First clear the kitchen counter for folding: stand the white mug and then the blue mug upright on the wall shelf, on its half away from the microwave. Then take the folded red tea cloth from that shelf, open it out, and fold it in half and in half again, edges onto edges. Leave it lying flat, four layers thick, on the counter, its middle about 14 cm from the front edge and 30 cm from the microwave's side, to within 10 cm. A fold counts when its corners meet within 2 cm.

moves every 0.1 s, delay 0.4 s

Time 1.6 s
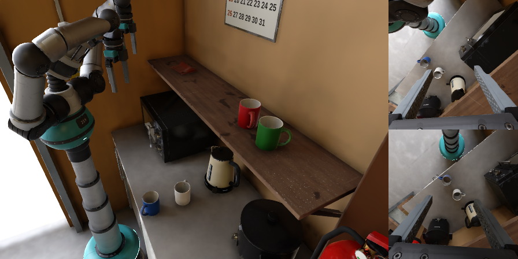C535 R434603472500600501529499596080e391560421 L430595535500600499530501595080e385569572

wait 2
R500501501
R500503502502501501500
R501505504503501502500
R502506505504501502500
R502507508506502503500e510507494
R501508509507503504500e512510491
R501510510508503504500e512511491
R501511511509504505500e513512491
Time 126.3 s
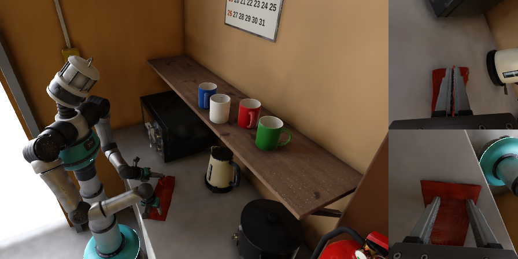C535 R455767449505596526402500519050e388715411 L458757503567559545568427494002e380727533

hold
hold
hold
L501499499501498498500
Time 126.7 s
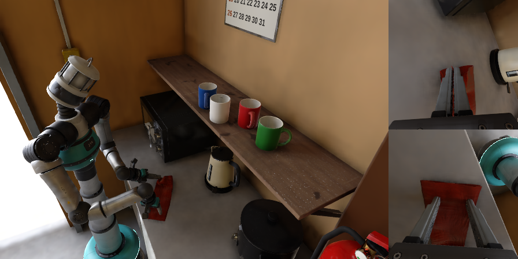C535 R455767449505596526402500519050e388715411 L456760503569558544567426493002e378726535

L501498499503496497500
L501496499505494495500
L501495499506491493500
L500494499507489492500
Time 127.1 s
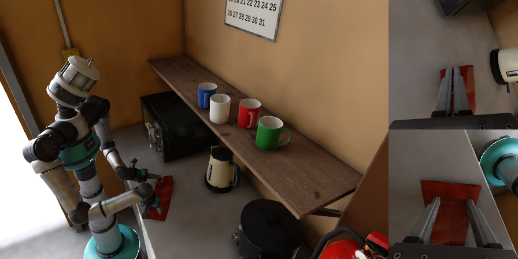C535 R455767449505596526402500519050e388715411 L456760503569558543567426494002e378726535

L501493499508489491500e503502472
L501493498508489492500e499500470
L500494498507490493500e499499471
L499496498505492494500e501498479
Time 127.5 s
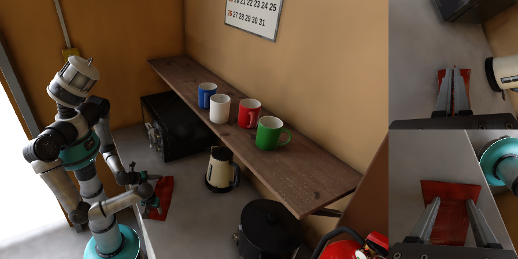C535 R455767449505597526402500519050e388715411 L456758503567546557559420495002e380727526

L499497499503495496500
hold
hold
L501500500500500500500
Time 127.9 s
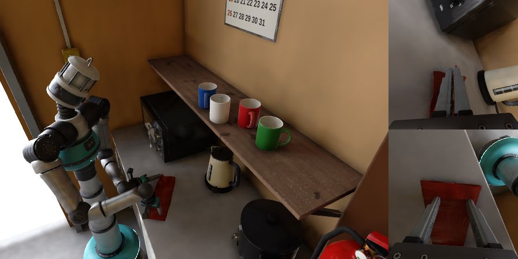C535 R455767449505596526402500519050e388715411 L457756503563534570552415495002e380727517

hold
L500501500
L499503500
L498505500
L497506500
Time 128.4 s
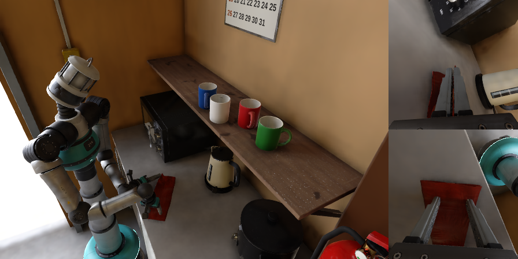C535 R455767449505596526402500519050e388715411 L457755502561531573550413495002e381727514

L496508501
L496507501
L497505500500500500511
L499503500
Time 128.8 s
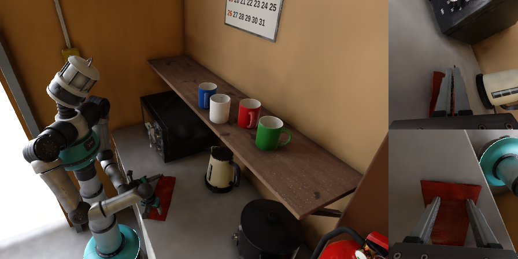C535 R455767449505596526402500519050e388715411 L456756503561531573550413495002e380727514

hold
hold
L500500500
hold
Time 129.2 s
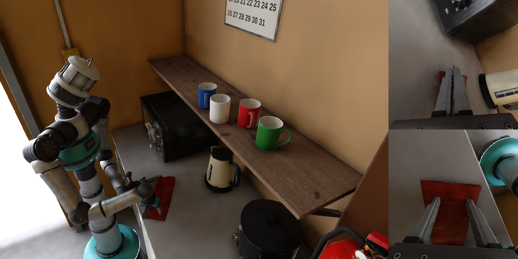C535 R455767449505596526402500519050e388715411 L455759503561531573550413495007e380727514

L499500500
L495498500
L490496500500501501503e496501507
L489494499501504503500e494501513
L492492499503508506500
L495491499504512508500
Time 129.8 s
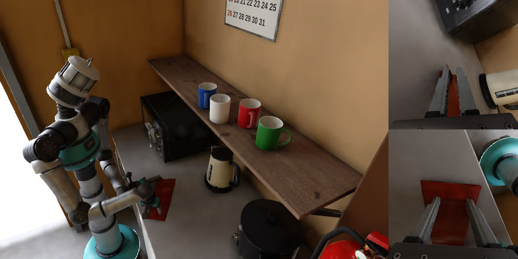C535 R455767449505596526402500519050e388715411 L454759503561531573550413495013e379727514

L498491499504514509506
L500491500504515510500
L500491500504515511504
L501492499504515511500
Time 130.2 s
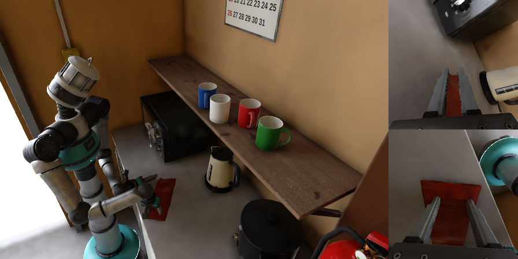C535 R455767449505596526402500519050e388715411 L450757503564533569553416490016e377727518

L502493499504515510507
L504496499504515510500
L505498499504515510507
L506499498504515510500
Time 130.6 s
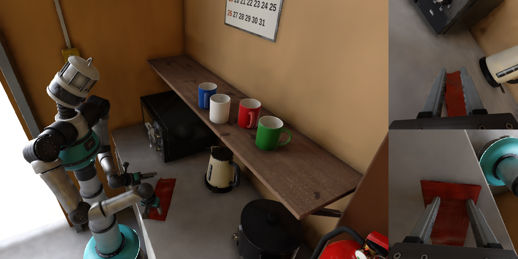C535 R455767449505596526402500519050e388715411 L450752502573539556561426473026e373727528

L507500498504515511507
L507501499504515511500
L507501499504515510507e513495520
L506500499504515510500e515494520
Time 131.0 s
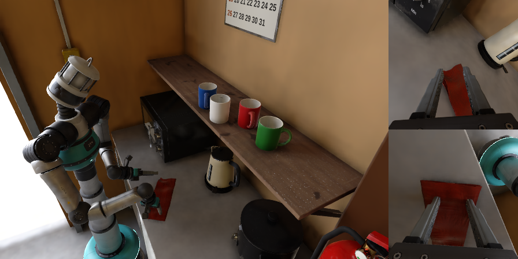C535 R455767449505596526402500519050e388715411 L451750502577548541563438454041e373725537

L506500499504515511507
L505501499504515511500
L505501499503514510500
L504500500502510507500
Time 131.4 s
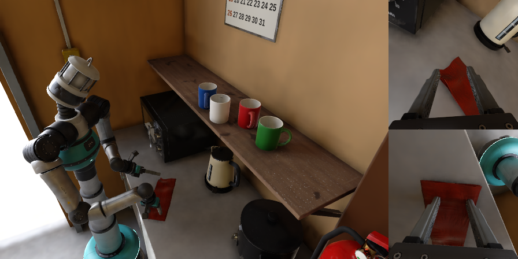C535 R455767449505596526402500519050e388715411 L454751501577558526559451436055e377724546

L502500500502506504500
L501500500501503502500
L500500500500501501503
hold
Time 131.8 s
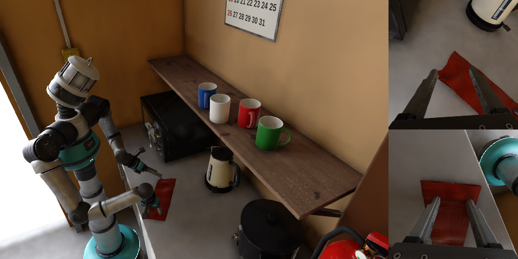C535 R455767449505596526402500519050e388715411 L456751500572569513549464421062e384721553

L500500500
hold
hold
L501502495501499502500
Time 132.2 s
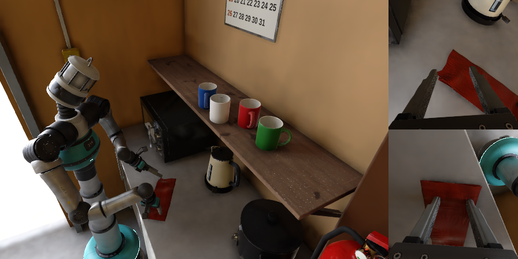C535 R455767449505596526402500519050e388715411 L456750500569571510546467417065e386720555

L502505488503499506497
L502509479504498510500
L503511472506497514500
L503512468507496516500
L503512467506496516500
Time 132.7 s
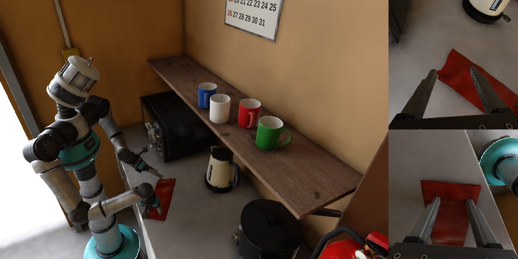C535 R455767449505597526402500519050e388715411 L457751498566574512548471417062e388722551

L502513473505497514500
L502514481505498511500
L502515494503499507500
L502515505
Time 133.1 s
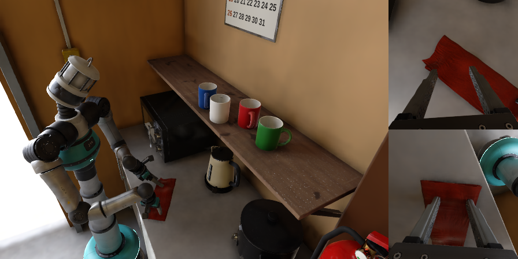C535 R455767449505596526402500519050e388715411 L458756485548585523556490418062e397726528

L502510514
L503504518
L503501520
L503500520
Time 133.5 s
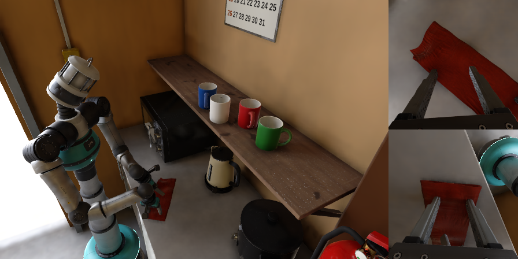C535 R455767449505596526402500519050e388715411 L459762481538588528558501419062e401725520

L503500520500500500497
L503500519
L503500520
L503500520
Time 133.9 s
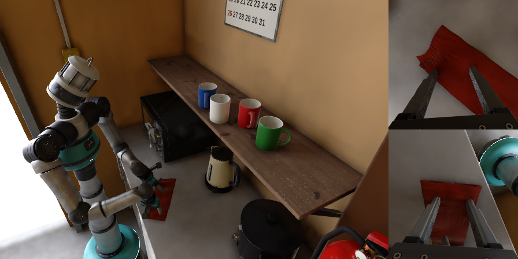C535 R455767449505596526402500519050e388715411 L460764488538588527558500419062e400725526

L503500519
L502500519
L502500520e494498514
L503499519500501500500
